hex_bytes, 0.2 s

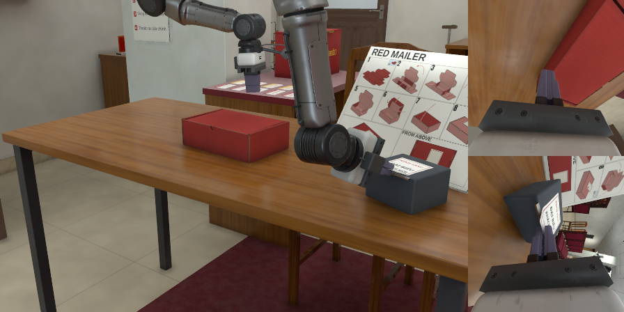R 281 320 878, 77 42 48, 36 -91 23, 1. L 52 259 1396, 5 100 -4, -39 -2 -92, 0. Base. Camera 1208, 0 32 95, 100 1 0

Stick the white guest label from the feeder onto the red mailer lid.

800800800800800800FFF800800800800800800FED800800800
